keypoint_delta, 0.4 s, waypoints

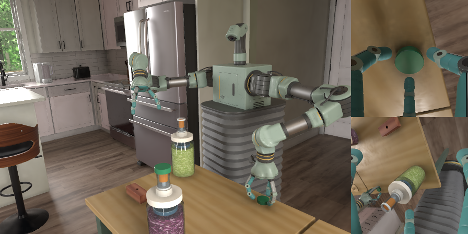R -172 287 1289, 6 89 -45, 32 41 85, 142, tips 0 -80 147, 69 40 147, -69 40 147. L 304 574 940, 0 100 1, 68 0 73, 59, tips 0 37 147, 33 -19 147, -32 -19 147. Base. Camera 597, -1 26 97, 100 5 0

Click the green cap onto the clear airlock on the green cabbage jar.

R500500500t500500500i500500500m499500500 L500507500489501490509501511t500492500i494504500m508504500 B500500500
